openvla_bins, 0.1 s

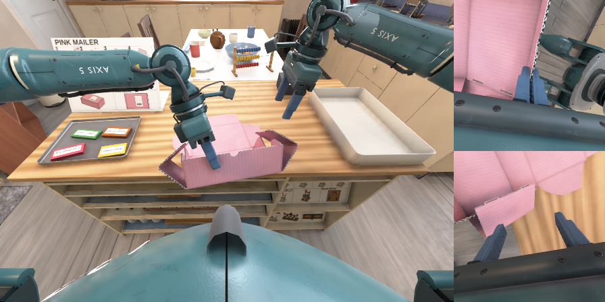R 158 -129 475, -17 67 72, -2 -74 68, 79. L -28 27 389, 32 83 46, 19 42 -89, 3. Base. Head 0 48. Camera 1273, 0 -67 -74

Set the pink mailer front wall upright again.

128 128 128 128 128 128 184 126 126 133 135 130 130 1 128 128 128 128 128
